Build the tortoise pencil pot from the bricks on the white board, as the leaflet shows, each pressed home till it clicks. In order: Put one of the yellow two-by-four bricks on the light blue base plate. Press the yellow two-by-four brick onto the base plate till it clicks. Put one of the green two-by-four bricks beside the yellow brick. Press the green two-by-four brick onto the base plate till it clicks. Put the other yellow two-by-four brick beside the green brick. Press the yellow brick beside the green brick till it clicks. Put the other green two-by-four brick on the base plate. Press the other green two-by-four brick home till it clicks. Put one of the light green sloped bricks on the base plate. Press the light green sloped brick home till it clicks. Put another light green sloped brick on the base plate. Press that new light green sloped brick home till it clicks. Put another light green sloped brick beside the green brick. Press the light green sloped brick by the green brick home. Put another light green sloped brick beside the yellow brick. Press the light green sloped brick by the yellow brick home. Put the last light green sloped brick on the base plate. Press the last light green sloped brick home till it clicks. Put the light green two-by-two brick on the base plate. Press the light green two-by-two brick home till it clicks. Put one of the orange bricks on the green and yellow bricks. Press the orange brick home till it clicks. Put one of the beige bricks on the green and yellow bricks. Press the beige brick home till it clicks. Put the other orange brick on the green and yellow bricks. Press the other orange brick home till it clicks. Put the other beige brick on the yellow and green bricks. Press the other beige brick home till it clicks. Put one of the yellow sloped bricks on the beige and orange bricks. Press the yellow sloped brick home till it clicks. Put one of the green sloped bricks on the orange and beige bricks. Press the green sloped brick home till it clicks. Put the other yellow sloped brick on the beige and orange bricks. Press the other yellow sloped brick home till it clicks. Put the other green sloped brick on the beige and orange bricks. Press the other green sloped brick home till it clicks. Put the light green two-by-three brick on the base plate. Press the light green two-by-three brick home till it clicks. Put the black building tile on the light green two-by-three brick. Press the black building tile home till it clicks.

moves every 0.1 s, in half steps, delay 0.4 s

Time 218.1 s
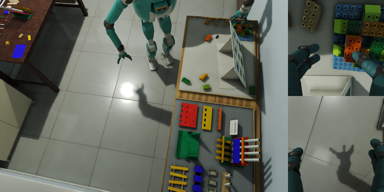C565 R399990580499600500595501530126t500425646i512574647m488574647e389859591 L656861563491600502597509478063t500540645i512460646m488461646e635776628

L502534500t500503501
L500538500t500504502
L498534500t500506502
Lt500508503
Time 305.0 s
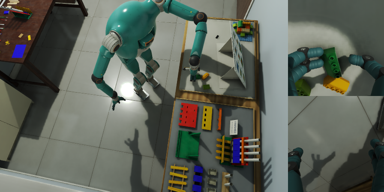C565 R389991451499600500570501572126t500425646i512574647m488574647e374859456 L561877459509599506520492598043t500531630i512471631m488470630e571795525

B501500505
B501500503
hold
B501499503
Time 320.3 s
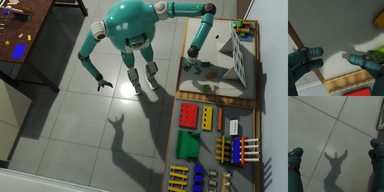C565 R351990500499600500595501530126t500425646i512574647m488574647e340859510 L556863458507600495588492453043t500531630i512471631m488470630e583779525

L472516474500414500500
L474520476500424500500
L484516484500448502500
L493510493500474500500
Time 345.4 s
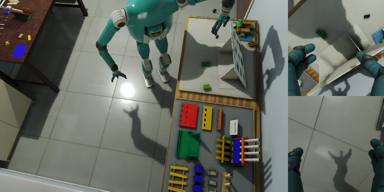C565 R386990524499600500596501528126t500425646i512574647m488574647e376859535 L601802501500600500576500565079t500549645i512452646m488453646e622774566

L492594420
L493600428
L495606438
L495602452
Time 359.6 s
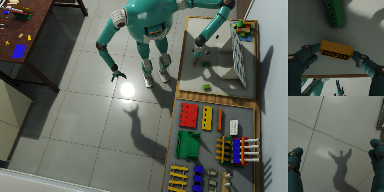C565 R386990524499600500596501528126t500425646i512574647m488574647e375859535 L566865485501600503469503405061t500538645i512464649m488455647e614777533

L478528477
L495530493
L500526498
L500522500
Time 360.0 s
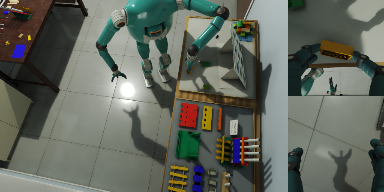C565 R386990524499600500596501528126t500425646i512574647m488574647e376859535 L552865466501600503469503405061t500538645i512464649m488455647e601779514

L500516500
L500508500
hold
hold
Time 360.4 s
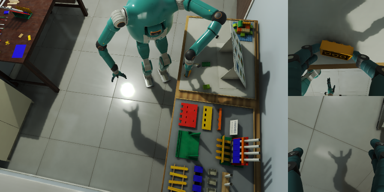C565 R386990524499600500596501528126t500425646i512574647m488574647e376859535 L549870463501600503469503405061t500538645i512464649m488455647e598783510

Lt500502500i500517497
L500498502t500501500i500506499
Li500499500m500499500
L500498500500500502500t500498500i500495500m500497500
L502498498506500513500t500499500i500494500m500496500
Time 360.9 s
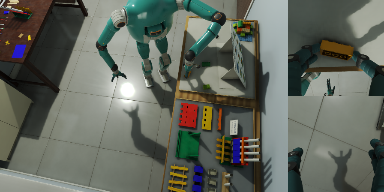C565 R386990524499600500596501528126t500425646i512574647m488574647e376859535 L549873463501600502469503405061t500538645i512464649m488455647e598784510

L506496497512500527500t500503500i500495500m500495500
L510498497518500538500t500506500i500488499m500494500
L510498497521502545500i500491498m500498500
L508498497523502549500i500494498m500501500
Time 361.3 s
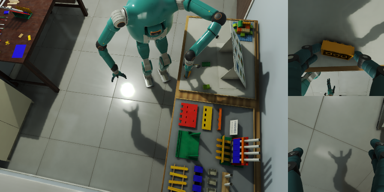C565 R386990524499600500596501528126t500425646i512574647m488574647e376859535 L549872463501600502469503405065t500542645i512464649m488454647e598784510

L507500495523500547500i500499499m500505500
L507502495521500547500
L508502497521502549500m500503500
L508502497521502547500
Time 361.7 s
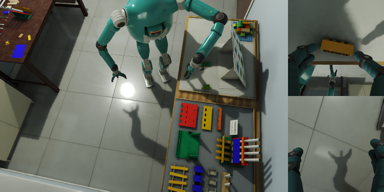C565 R386990524499600500596501528126t500425646i512574647m488574647e376859535 L550872463475596515468506406077t500546645i512454648m488449647e603790514

L506504497521500543500
L504506497515500536500
L502506500512500525500
L502502500506500513500
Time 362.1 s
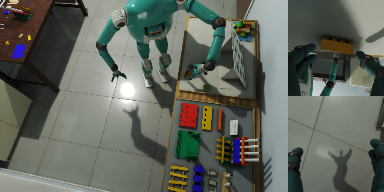C565 R386990524499600500596501528126t500425646i512574647m488574647e376859535 L551871462444577530464510407077t500547645i512453647m488453647e602801514

hold
hold
L500504498501500494500
L500508498500500488500
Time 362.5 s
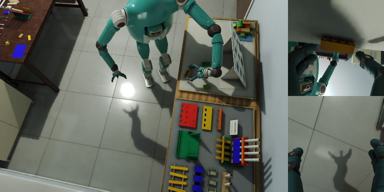C565 R386990524499600500596501528126t500425646i512574647m488574647e376859535 L551871462426556538461512409077t500547645i512453647m488453647e595812510

L500508498500500488500
L502506498499500490500
hold
hold
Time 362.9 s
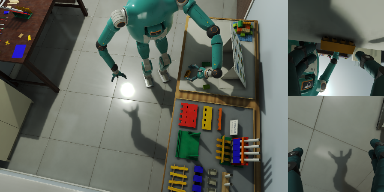C565 R386990524499600500596501528126t500425646i512574647m488574647e376859535 L552872462426555539461512409077t500547645i512453647m488453647e594813509

hold
Lt500493500i500519499
Li500520500
Li500519500
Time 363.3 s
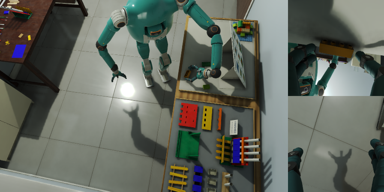C565 R386990524499600500596501528126t500425646i512574647m488574647e376859535 L552873462430560538462514409077t500547645i512453647m488453647e595811509

Li500515499
Lt500494500i500518498
Lt500491500
Lt500488500
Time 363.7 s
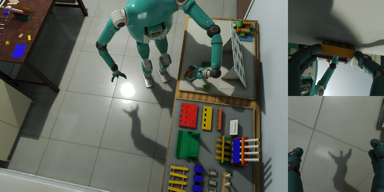C565 R386990524499600500596501528126t500425646i512574647m488574647e376859535 L552873462430560538462514409066t500543645i512466647m488453647e595811509

Lt500485499i500516497
Lt500482499
Lt500481498
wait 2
L498492502497500492500
L498484502494500485500
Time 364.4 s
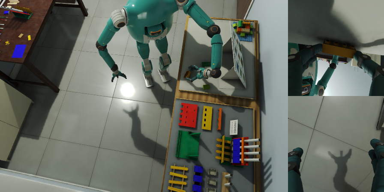C565 R386990524499600500596501528126t500425646i512574647m488574647e376859535 L552873461430560538462514409064t500542646i512468649m488453647e595811509

L498478502489500477500
L498480502484500472500
L496480503483500468500
L496484503483498468500
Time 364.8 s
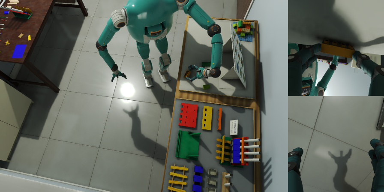C565 R386990524499600500596501528126t500425646i512574647m488574647e376859535 L552872462432563538462514408063t500540646i512466649m488453647e596810510

L496488503483500468500e514446510
L496490503483500466500
L496492503483500466500
L496492503483500468500
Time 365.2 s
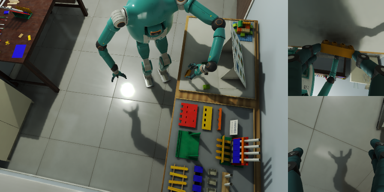C565 R386990524499600500596501528126t500425646i512574647m488574647e376859535 L551868462447580530465512407063t500539646i512465649m488453647e602800513

L496494503483500468500
L496496503483500468500
L497498505483500468500
L495498505483500466500
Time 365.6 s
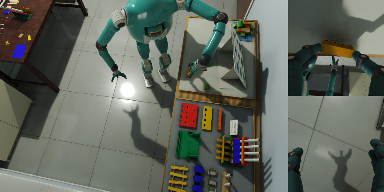C565 R386990524499600500596501528126t500425646i512574647m488574647e375859535 L551867462469593518468507406063t500539646i512465649m488453647e604790515

L494498503483500466500
L494500503483500466500
L494502503483500468500
L494502503483500468500
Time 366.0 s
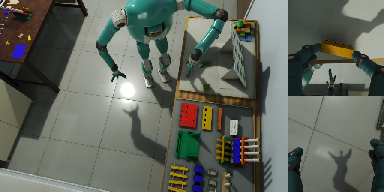C565 R386990524499600500596501528126t500425646i512574647m488574647e375859535 L551866463492599505469503405063t500539646i512465649m488453647e602782514

L497504505483500466500
L496506503483500466500e453486467
L496508503483498466500
L496510503483498468500
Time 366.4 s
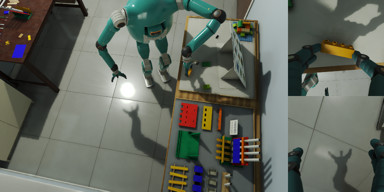C565 R386990524499600500596501528126t500425646i512574647m488574647e375859535 L551866463516598492468498405063t500539646i512465649m488453647e597778510

L497514505483500470500
L496514503486500474500
L496514503489500481500
L498514500492500487500
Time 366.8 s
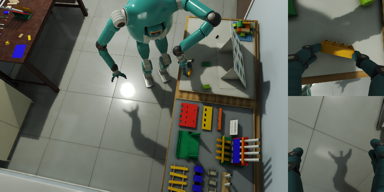C565 R386990524499600500596501528126t500425646i512574647m488574647e376859535 L550867464540590480468493406063t500539646i512465649m488453647e587775503

L500510500
L500504500
hold
hold
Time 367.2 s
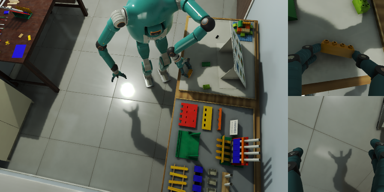C565 R386990524499600500596501528126t500425646i512574647m488574647e376859535 L550870464554579472466489406063t500539646i512465649m488453647e578778497

L500504500
L500506500
hold
L500504500
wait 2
